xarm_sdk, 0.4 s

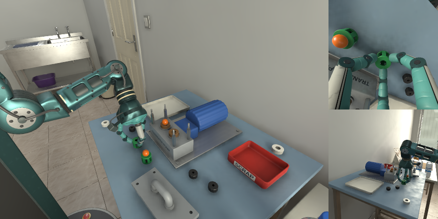R 317 280 31, 0 0 -100, -81 59 1, 28, tips 0 -23 152, 19 11 152, -19 11 152. Base. Camera 591 -112 435, -32 79 -52, 94 33 -6
arm.set_servo_cartesian([316.9, 279.9, 30.7, 179.6, 0.0, -126.0])
arm.set_gripper_position(163)
arm.move_thumb(0.0, -22.8, 151.9)
arm.move_index(19.4, 11.2, 152.0)
arm.move_middle(-19.3, 11.1, 152.4)
base.move(0.0, 0.0, 0.0)

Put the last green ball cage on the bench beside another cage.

arm.set_servo_cartesian([317.0, 279.8, 31.1, 179.7, 0.0, -126.0])
arm.set_gripper_position(172)
arm.move_thumb(0.0, -24.0, 151.9)
arm.move_index(20.6, 11.8, 152.1)
arm.move_middle(-20.5, 11.8, 152.5)
